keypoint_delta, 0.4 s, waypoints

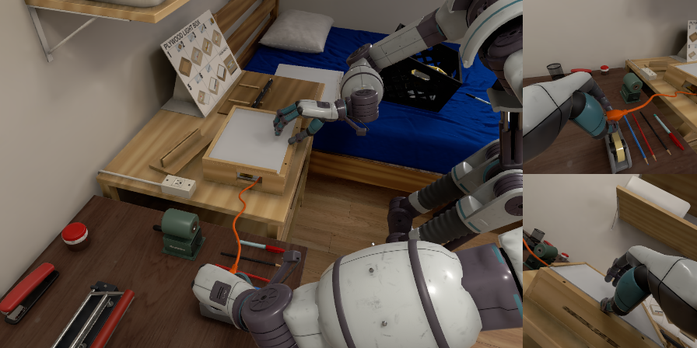R 104 645 916, -64 76 -2, -76 -64 -1, 38, tips 22 27 153, 34 86 154, 9 85 154. L -43 671 407, 9 84 53, 96 6 -26, 10, tips 22 -35 153, 24 -75 155, 9 -56 78. Base. Camera 764, 3 66 75, 100 -4 0

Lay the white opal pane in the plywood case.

R501493500491493500505503500t500509499i500500500m499500500 L499501501491498502510500497t502477493i503522492m500500501 B500500500
